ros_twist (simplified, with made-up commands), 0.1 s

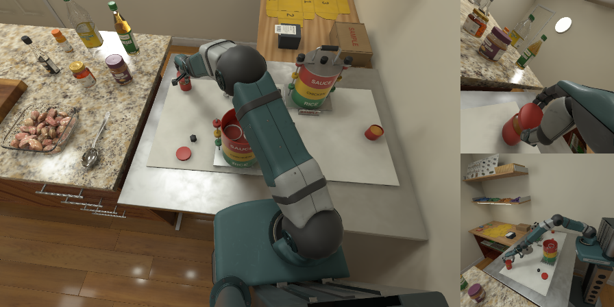R 761 318 97, 27 12 -95, 88 38 30, 54, tips 15 12 125, 24 81 126, 6 81 125. Base. Head -4 62. Camera 3 168 764, 47 -3 -88, -7 -100 0

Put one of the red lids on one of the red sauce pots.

twist: {linear: {x: -0.001, y: 0.000, z: -0.063}, angular: {x: 0.00, y: 0.00, z: 0.00}}
gripper: {position: 0.039}
thumb: {thumb_x: 0.000, thumb_y: 0.000, thumb_z: 0.000}
index: {index_x: 0.000, index_y: 0.000, index_z: 0.000}
middle: {middle_x: 0.000, middle_y: 0.000, middle_z: 0.000}
cmd_vel: {linear: {x: 0.000, y: 0.000}, angular: {z: 0.00}}
head: {pan: 0.00, tilt: 0.00}
